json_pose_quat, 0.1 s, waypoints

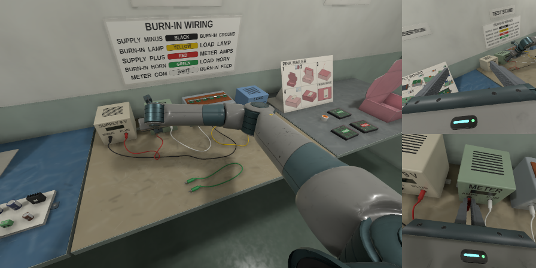R 781 -61 58, 69 -2 -73, -3 -100 0, 11. L 441 520 327, 91 -40 -7, -41 -90 -11, 128. Base. Head -22 40. Camera 132 -30 543, 71 -28 -65, -37 -93 0
{"right": {"position": [0.781, -0.061, 0.058], "rotation": [0.005, 0.929, -0.013, 0.369], "gripper": 0.011}, "left": {"position": [0.441, 0.520, 0.327], "rotation": [0.103, 0.706, -0.192, 0.674], "gripper": 0.128}, "base": [0.000, 0.000, 0.000], "head": [-0.381, 0.701]}

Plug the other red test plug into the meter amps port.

{"right": {"position": [0.790, -0.060, 0.058], "rotation": [0.005, 0.927, -0.014, 0.374], "gripper": 0.000}, "left": {"position": [0.442, 0.520, 0.327], "rotation": [0.103, 0.706, -0.193, 0.674]}, "head": [-0.367, 0.700]}
